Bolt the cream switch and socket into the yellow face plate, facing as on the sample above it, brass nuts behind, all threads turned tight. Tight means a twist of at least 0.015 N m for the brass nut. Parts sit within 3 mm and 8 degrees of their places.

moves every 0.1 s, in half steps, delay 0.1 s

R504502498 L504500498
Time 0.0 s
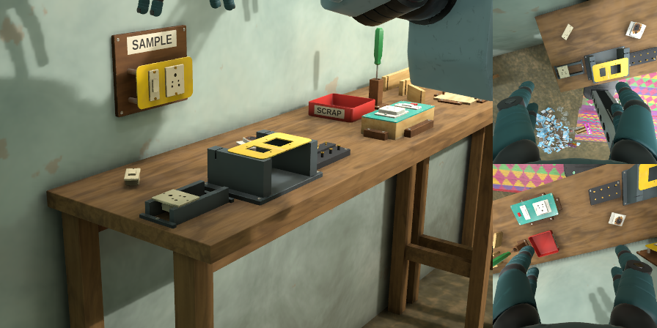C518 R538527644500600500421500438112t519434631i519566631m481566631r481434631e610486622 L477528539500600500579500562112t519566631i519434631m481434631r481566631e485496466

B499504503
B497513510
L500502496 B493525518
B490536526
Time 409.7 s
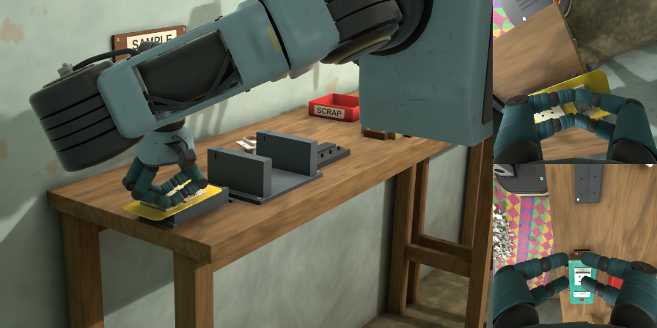C518 R565572621500600500421500561014t519485609i519515609m481515609r481485610e637518590 L469602516497599513408502461000t519507608i519494609m481495608r481505607e463544437

L528502503504644518500
L528502499506652515500
L525502493507656512500
L524502490506658508500
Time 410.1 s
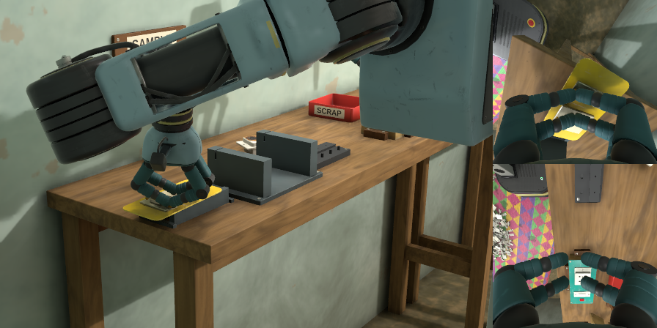C518 R565572621500600500421500561014t519485609i519515609m481515609r481485610e637518590 L473602516499599517407493536000t519507609i519494608m481495608r481505607e462542434

L520502487502658504500e493472470
L517502484498652501500
L513502485496646500500
L509502485492636501500
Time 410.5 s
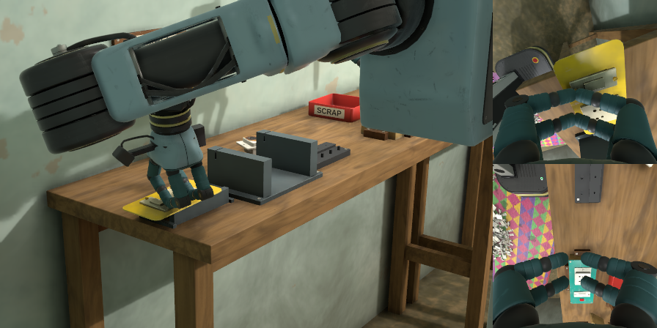C518 R565572621500600500421500561014t519485609i519515609m481515609r481485610e637518590 L476602512512599511476492597000t519506609i519494608m481495608r481505607e461538434

L505504487491626504500
L504504489493616505500
L502502490497608503500
L500502491499602503500
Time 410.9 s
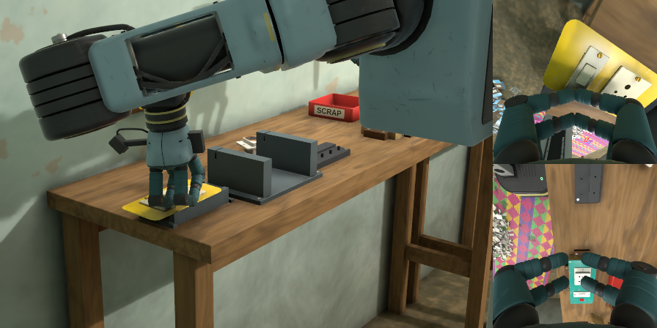C518 R565572621500600500421500561014t519485609i519515609m481515609r481485610e637518590 L476602510513599500533495594000t519506608i519493609m481495608r481505607e460537438

L499504492502598504500
L496504495502594504500
L497504497500586504500
L498502501500562504500
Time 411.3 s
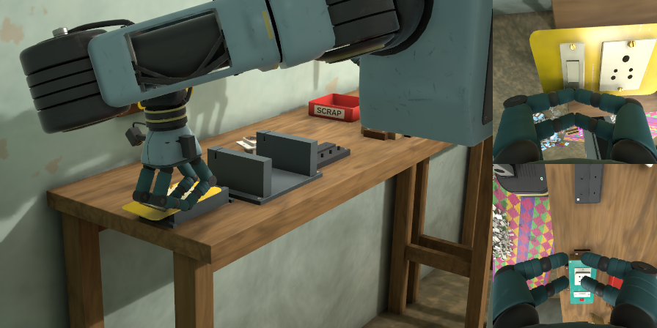C518 R565572621500600500421500561014t519485609i519515609m481515609r481485610e637518590 L474602507510599495576496565000t519505608i519493609m481495608r481505607e460536439

hold
hold
hold
hold
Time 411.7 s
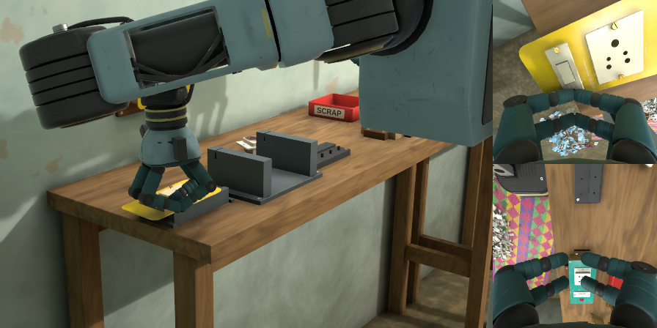C518 R565572621500600500421500561014t519485609i519515609m481515609r481485610e637518590 L473602507507600493588497548000t519505608i519493609m481495608r481505607e460535439

hold
L503502503
L503500501
hold
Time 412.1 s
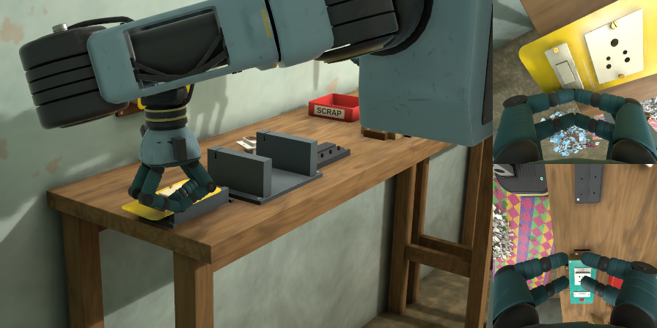C518 R565572621500600500421500561014t519485609i519515609m481515609r481485610e637518590 L473602507507600493588497548000t519505608i519493609m481495608r481505607e460535439

L503500501
Lt500490492i500518484
hold
hold
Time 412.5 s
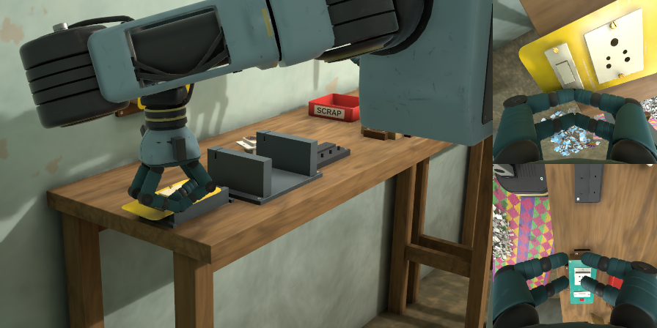C518 R565572621500600500421500561014t519485609i519515609m481515609r481485610e637518590 L473602507507600493588497547000t519505608i519493609m481495608r481505607e460535439

hold
hold
Lt500495496i500510492m500508494r500492494
Lt500500499i500500499m500499500r500499500
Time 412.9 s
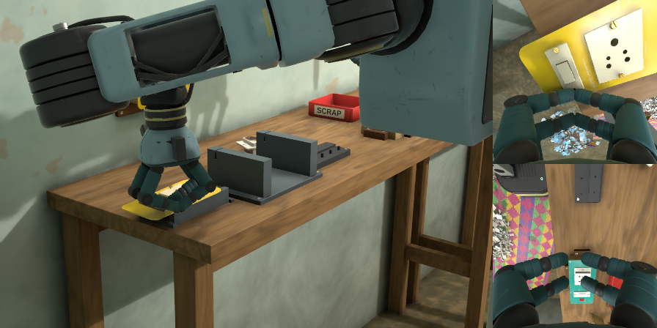C518 R565572621500600500421500561014t519485609i519515609m481515609r481485610e637518590 L473602507507600493588497547000t519505608i519493609m481495608r481505608e460535439

Lt500502500i500498500m500498500r500502500
Lt500506500i500494500m500495500r500505500
L503502501t500508500i500493500m500494500r500508500
Lm500494500
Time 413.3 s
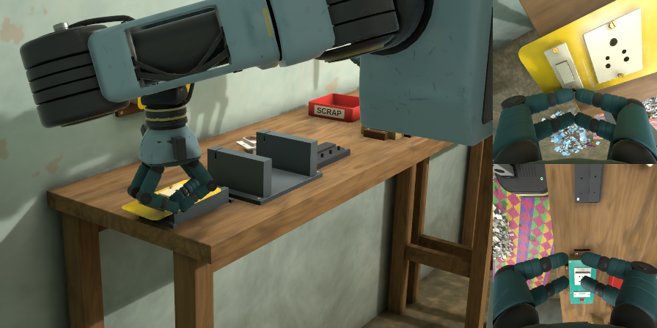C518 R565572621500600500421500561014t519485609i519515609m481515609r481485610e637518590 L473602507507600493588497547005t519510608i519489609m481491608r481509608e460535439

hold
hold
L503498501499492498500
L505492502501478497500
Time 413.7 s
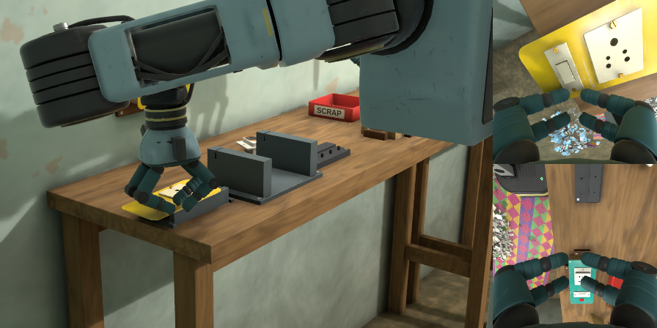C518 R565572621500600500421500561014t519485609i519515609m481515609r481485610e637518590 L473602507507599493587497549012t519514608i519486609m481486608r481514609e460535439

L506490504500472496500
hold
L503498503499488498500
hold
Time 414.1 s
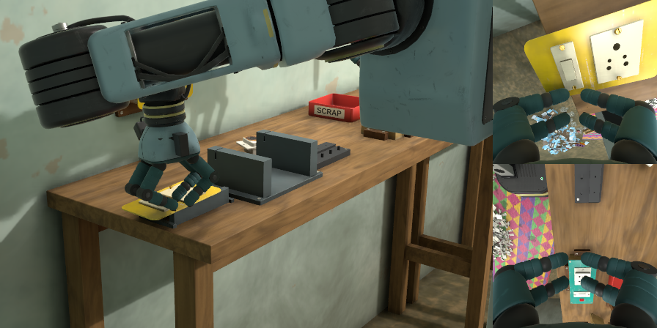C518 R565572621500600500421500561014t519485609i519515609m481515609r481485610e637518590 L474600507510599494581495558012t519514608i519486609m481486608r481514609e460535438

hold
hold
L508500508500456500500
L512500512497410499500e501498471
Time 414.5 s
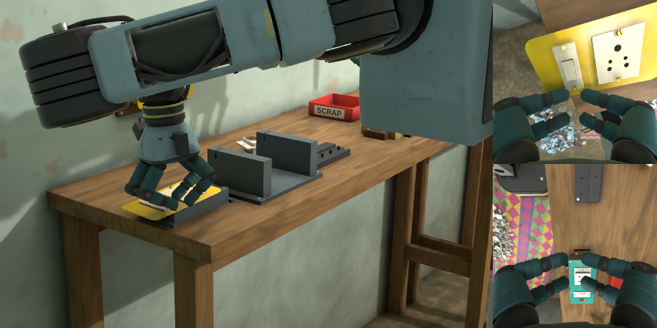C518 R565572621500600500421500561014t519485609i519515609m481515609r481485610e637518590 L474600507510599495574495568012t519514608i519486609m481486609r481514609e460535438

L512500519498374496500
L511500521501360493500
L508500523506356493500
L504500524510354493500
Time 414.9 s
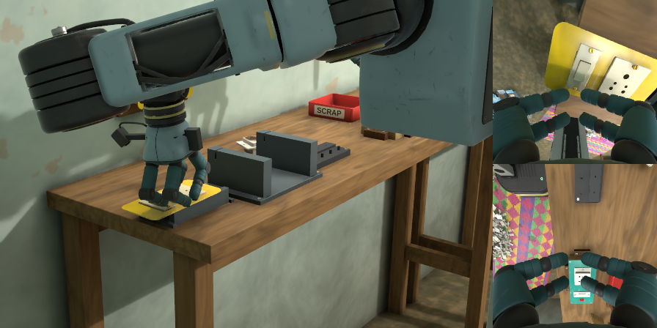C518 R565572621500600500421500561014t519485609i519515609m481515609r481485610e637519590 L475600510513599504516494598012t519514608i519486609m481486608r481514609e460536436

L500500524509354496500
L497500523507354497500
L492502521503354497500
L489502520501354497500
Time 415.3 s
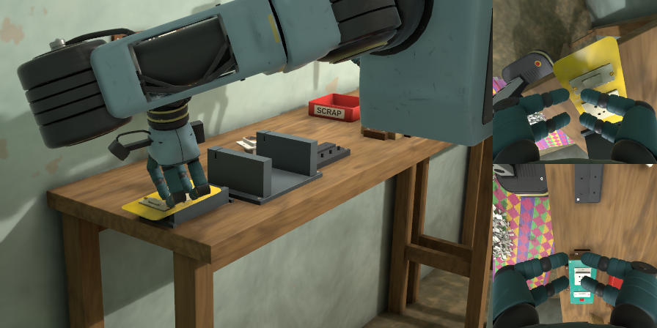C518 R565572621500600500421500561014t519485609i519515609m481515609r481485610e637519590 L474600514506598517440490579012t519514608i519486609m481486608r481514609e461539433

L485502515498354495500e504508489
L483500512496354491500e504508494
L481502506496354486500e503506492
L479502503497354484500
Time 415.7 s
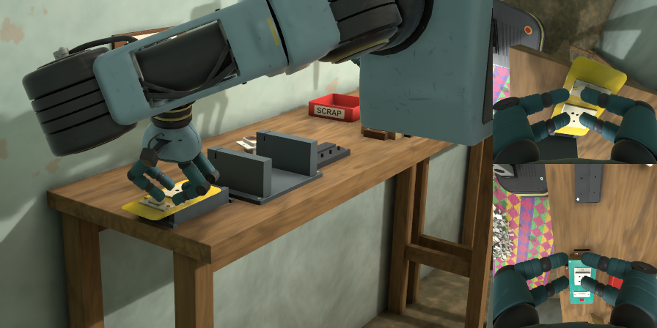C518 R565572621500600500421500561014t519485609i519515609m481515609r481485610e637518590 L471600516497599515400496501012t519514608i519486609m481486608r481514609e462541435

L479502496499354483500
L481502491500354485500
L484502488501354487500
L487504486499360492500
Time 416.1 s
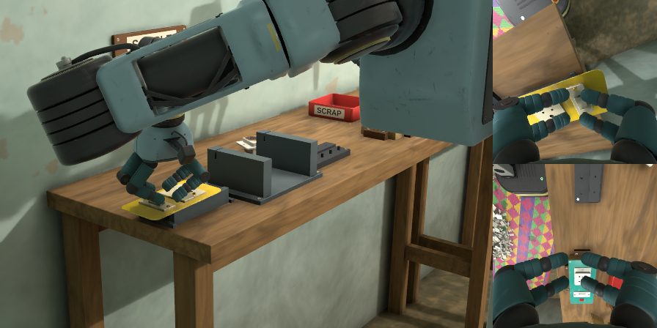C518 R565572621500600500421500561014t519485609i519515609m481515609r481485610e637519590 L468600515495599512424504435012t519514608i519486609m481486608r481514609e463544436

L493508488498386495500
L497512493499420498500
L500512496499456498500
L502508499500480500500
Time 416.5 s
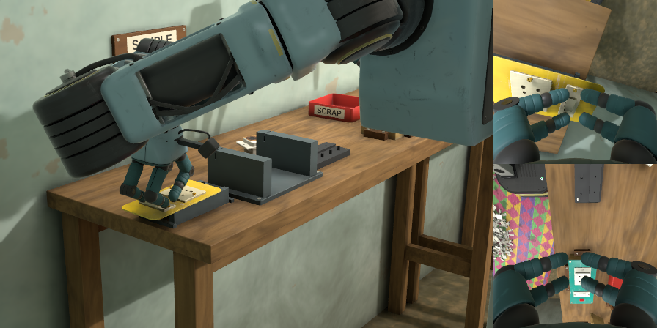C518 R565572621500600500421500561014t519485609i519515609m481515609r481485610e637519590 L466602513492599507468504406012t519514608i519486609m481486608r481514609e464547436

hold
hold
L503502501
hold
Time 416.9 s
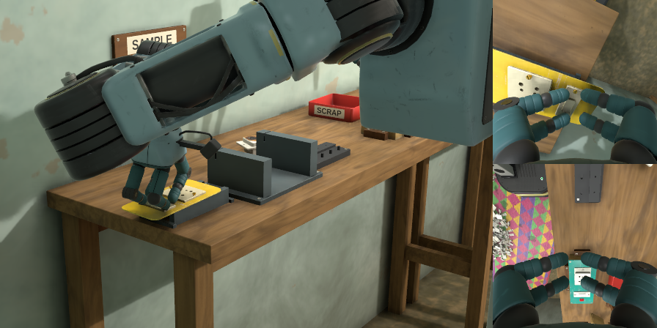C518 R565572621500600500421500561014t519485609i519515609m481515609r481485610e637519590 L466602513492599507469504405012t519514608i519486609m481486608r481514609e464547436

hold
Lt500496500i500505500m500504500r500495500
hold
L501502502t500496501m500504501
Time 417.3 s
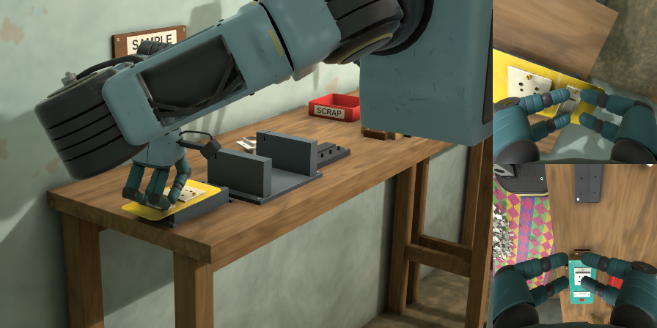C518 R565572621500600500421500561014t519485609i519515609m481515609r481485610e637519590 L466602513492599507469504405005t519511609i519489609m481489608r481510609e464547436

Lt500496500i500505500m500504500r500495500
Lt500495500i500505500m500505500r500495500
Lt500495500m500505500
Lt500499500i500501500m500501500r500499500
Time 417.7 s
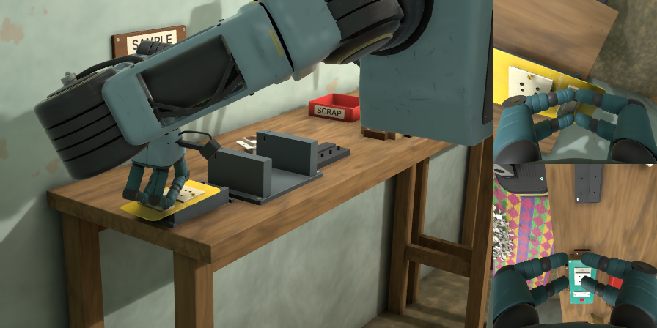C518 R565572621500600500421500561014t519485609i519515609m481515609r481485610e637519590 L466602513492599507469504405000t519507609i519493609m481493609r481506609e464547436

Lt500496497i500506495m500506495r500494495
Lt500493493i500512489m500512489r500488489
Lt500489490i500517484m500517484r500483484
Li500517485m500516486r500484486
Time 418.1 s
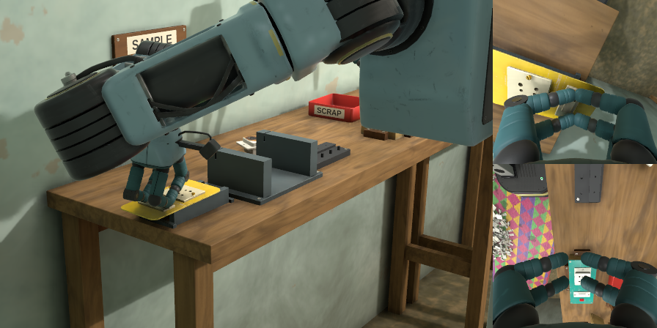C518 R565572621500600500421500561014t519485609i519515609m481515609r481485610e637519590 L466602513492599507469504405000t519506608i519494608m481495607r481504607e464547436

hold
hold
hold
hold
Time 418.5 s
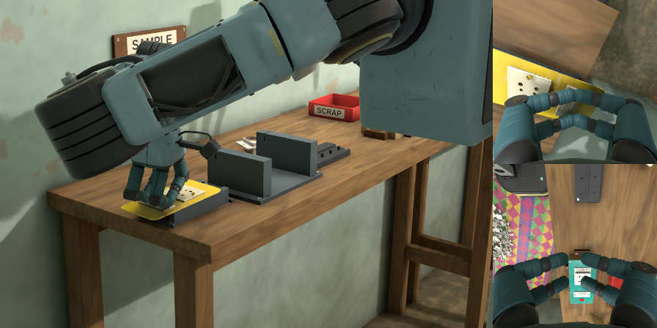C518 R565572621500600500421500561014t519485609i519515609m481515609r481485610e637519590 L466602513492599507469504405000t519506608i519494608m481495607r481504607e464547436

L505502502
L507502501
L510502502
hold
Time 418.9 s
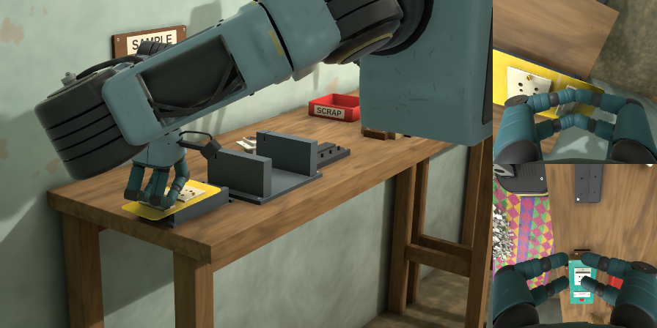C518 R565572621500600500421500561014t519485609i519515609m481515609r481485610e637519590 L466602513492599507469504405000t519506608i519494608m481495607r481504607e464547436

hold
hold
hold
hold
L508502509501526502500
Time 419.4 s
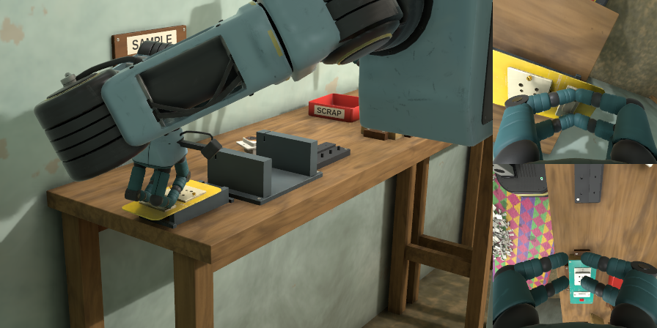C518 R565572621500600500421500561014t519485609i519515609m481515609r481485610e637519590 L466602513492599507468504405000t519507608i519494608m481495607r481504607e464547436

L513502514501554502500
L514502518502576504500
L516502517502584504500
L515502515502586504500i500515486
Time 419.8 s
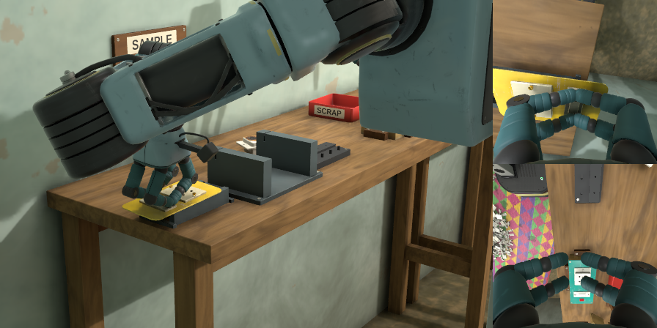C518 R565572621500600500421500561014t519485609i519515609m481515609r481485610e637519590 L468602515494599511434504425000t519506608i519496608m481495607r481504607e464546436

L515502513502582504500
L511502510502560504500
L508502508501536502500
hold
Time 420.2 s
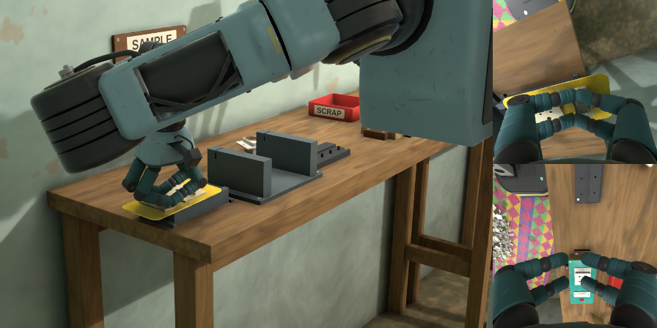C518 R565572621500600500421500561014t519485609i519515609m481515609r481485610e637519590 L469602516496599513414503449000t519506608i519496608m481495607r481504607e463545436

hold
L504502505
hold
L506502504501506502500
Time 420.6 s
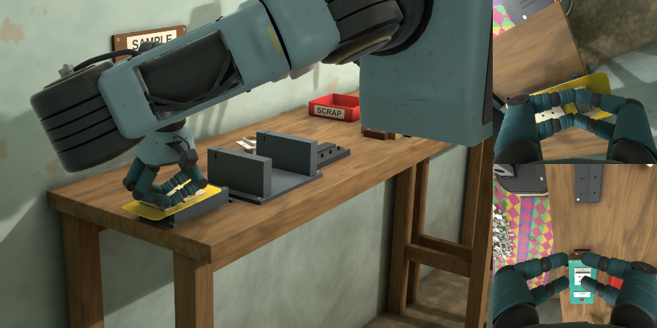C518 R565572621500600500421500561014t519485609i519515609m481515609r481485610e637519590 L469602516496599513413503450000t519506607i519496608m481495607r481504607e463545436

L511502506499544507500
L518502507499588513500
L523502507501624517500t500491493i500513488m500514488r500486488
L525502502504642518500t500491494i500512489m500513489r500487489
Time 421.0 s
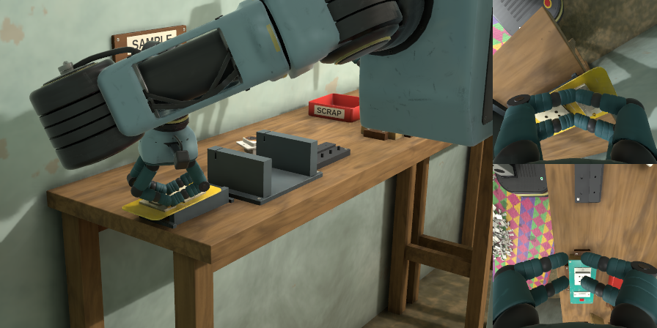C518 R565572622500600500421500561014t519485609i519515609m481515609r481485610e637519590 L471602516496599514401498486000t519506607i519496608m481495607r481504607e463544437

L524502496505650515500i500513488m500514488
L523502492506654513500t500491493r500486488
L520502487503656507500t500490493i500514487m500515487r500486487
L518502486502656504500t500490492i500514486r500485486
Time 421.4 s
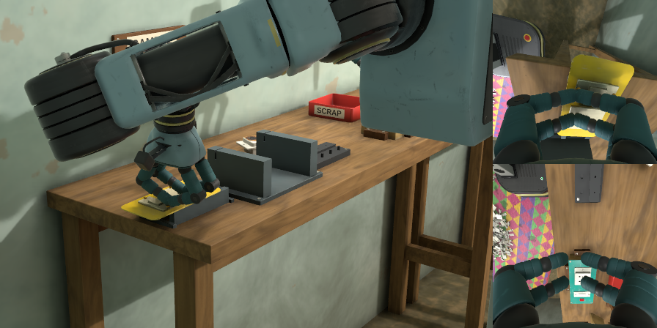C518 R565572621500600500421500561014t519485609i519515609m481515609r481485610e637519590 L475602515503598517424491564000t519506607i519496608m481495608r481504607e462541434

L515502485498652501500m500515486e494474481
L512504484494646501500t500492493i500512488m500513488r500487488
L507502486492634501500
L503502488490624502500t500490492i500515486m500515486r500485486
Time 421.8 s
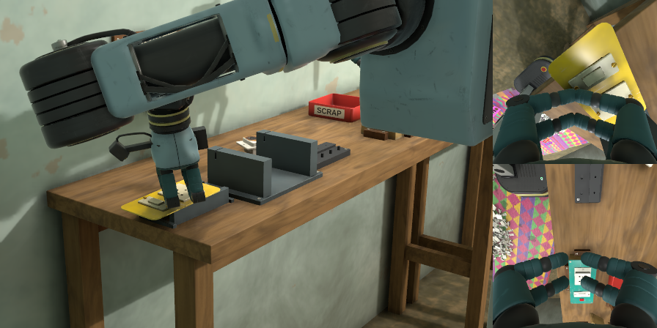C518 R565572621500600500421500561014t519485609i519515609m481515609r481485610e637518590 L476602511513599506503493600000t519505607i519495608m481495608r481504607e461538436

L500502489493614503500
L497502493497608503500t500491493
L495502493500602504500
L494502496502598504500r500485487
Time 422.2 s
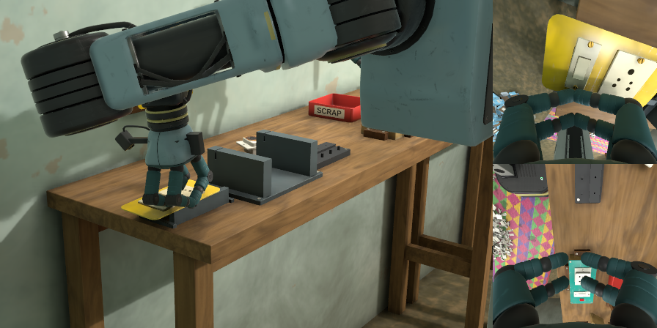C518 R565572621500600500421500561014t519485609i519515609m481515609r481485610e636518590 L476602508512599497558495581000t519504607i519494608m481495608r481504607e460537438

L491504500500594504500
L492502501500584504500
L494502507500560504500
Lt500493494i500514488m500513488r500487488
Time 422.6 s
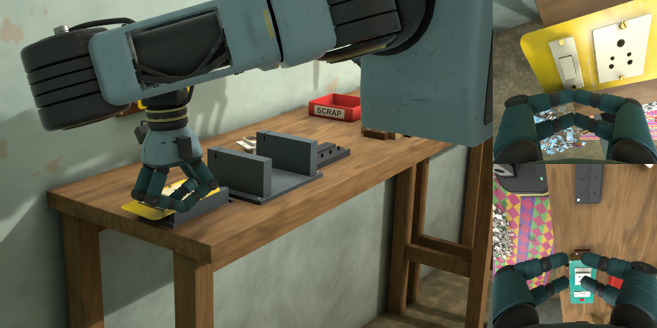C518 R565572621500600501421500561014t519485609i519515609m481515609r481485610e636518591 L474602506508599494585497553000t519504607i519494608m481495608r481504607e460536439

Lt500496497i500510492m500509492r500492492
Lt500500499i500505496m500504496r500496496
Lt500503501i500500499m500499499r500501499
Lt500503501i500500499m500498500r500502500
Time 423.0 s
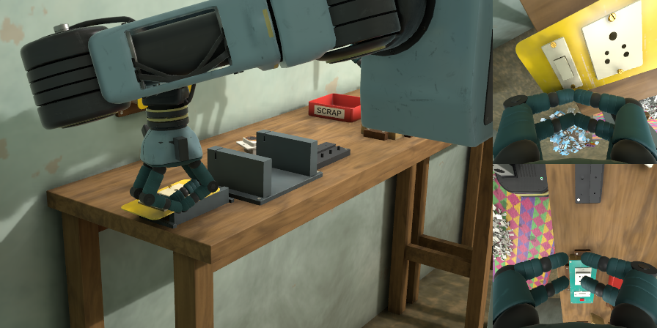C518 R565572621500600501421500561014t519485609i519515609m481515609r481485610e637518590 L474602506507600493588497548000t519506607i519493608m481494608r481505608e460535440

hold
R500504504 Lt500499499i500505497m500503497r500497497
L499504512500502500500t500494495i500512491m500510492r500491492
L498502510t500490491i500517485m500514486r500486486
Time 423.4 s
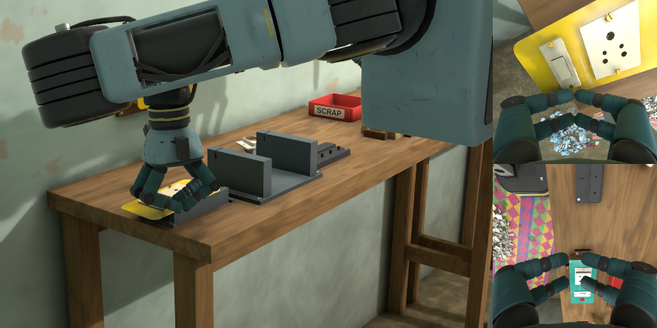C518 R566572621500600501421500561014t519485609i519515609m481515609r481485610e637518591 L474602506507600493588497547000t519506607i519492608m481494607r481506606e460535440

L496502506t500491493r500487488
L496500506t500496497i500512490m500508492r500492492
Lt500499500i500507495m500503497r500497497
Lt500503502i500502499m500498501r500501501
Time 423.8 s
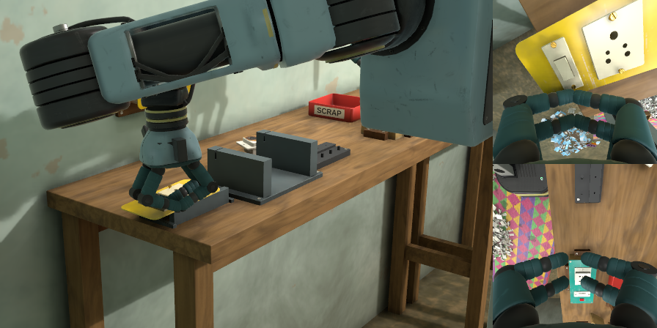C518 R566572621500600500421500561014t519485609i519515609m481515609r481485610e637518591 L474602506507600493588497547000t519504605i519494607m481494605r481505605e460535439

Lt500504503i500499501m500496503r500504503
L499500507t500504502i500499500m500496502r500504502
Li500499500
Lt500499499i500502498m500502498r500498498
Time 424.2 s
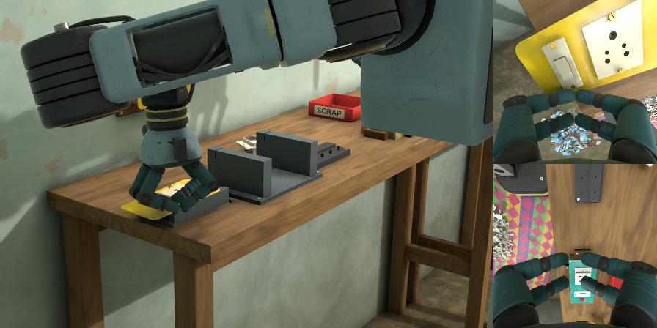C518 R565572621500600500421500561014t519485609i519515609m481515609r481485610e637518591 L474602506507600493588497546000t519509608i519493608m481490608r481509607e460535439

Lt500493495i500509492m500510492r500490492
Lt500489491i500515486m500516486r500484486
L503500503500500500500t500491493m500514489r500486489
L503500503i500513488r500489491
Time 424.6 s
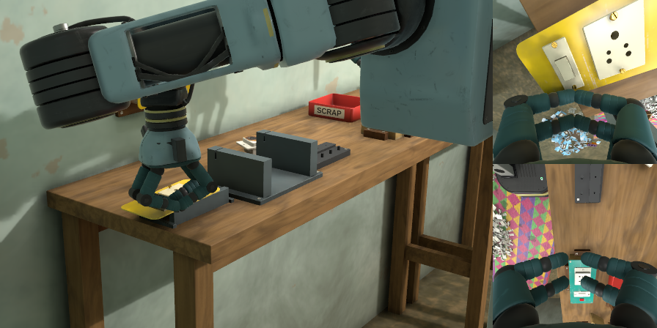C518 R565572621500600500421500561014t519485609i519515609m481515609r481485610e637518591 L474602506507600493588497546000t519505605i519495607m481495605r481504604e460535439

Lt500494495i500512488m500511491
Lt500495495i500511488m500510490r500490491
L503500501t500496495r500491491
L503500501i500510488m500509490
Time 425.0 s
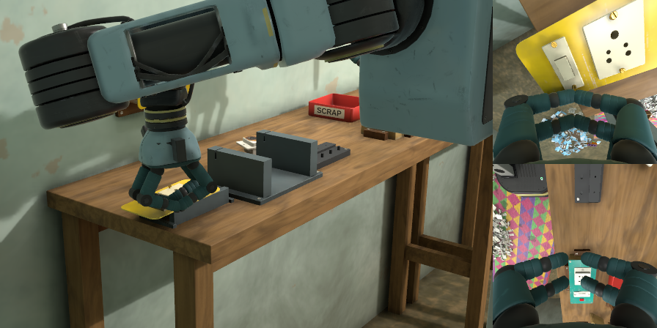C518 R565572621500600500421500561014t519485609i519515609m481515609r481485610e637518590 L474602506507600493589496546000t519505605i519495605m481495605r481505605e460535438

Lt500496496i500509490m500508491r500492491
Lt500497496i500508491r500493491
Li500507491m500507491
L503502503t500499497i500504493m500504494r500496494
L501500506t500506501i500495500m500496500r500504501
L500500509498498501500t500513504i500485505m500487506r500514506
